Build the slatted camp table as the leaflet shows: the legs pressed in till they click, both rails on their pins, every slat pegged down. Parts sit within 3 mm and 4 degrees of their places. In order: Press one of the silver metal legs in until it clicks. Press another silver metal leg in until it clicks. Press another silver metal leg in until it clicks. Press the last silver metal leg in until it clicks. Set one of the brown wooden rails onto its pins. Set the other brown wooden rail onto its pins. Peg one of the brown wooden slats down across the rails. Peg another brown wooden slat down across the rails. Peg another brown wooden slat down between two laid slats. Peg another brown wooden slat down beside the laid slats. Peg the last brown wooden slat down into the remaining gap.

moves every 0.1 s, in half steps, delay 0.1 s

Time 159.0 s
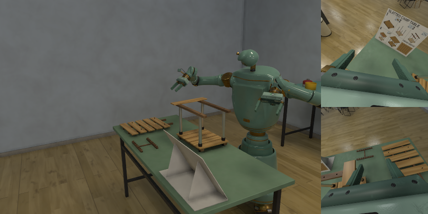C516 R520617781427560468460500592066e577615861 L644616615447561441426500567110e739612644

B494488508
B493485509
B491482510
B489480512
R501498502 B488477514
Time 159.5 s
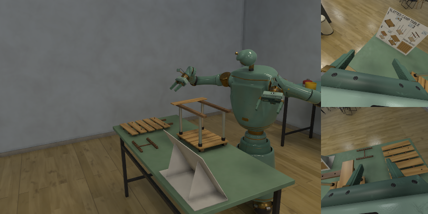C516 R519617784428560466457500590066e574615865 L648617621449561439423500564110e742612653

B488475515
B486472517
B485470518
B484467519
B483465521
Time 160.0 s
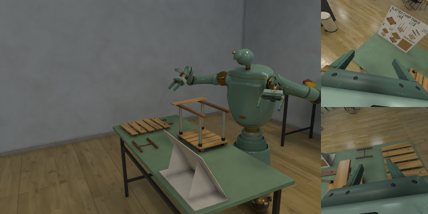C516 R516617789430560462452500588066e566615873 L655617634453561436420500560110e746612671

B481463522
B481461523
B480458525
B479457526
B478455527
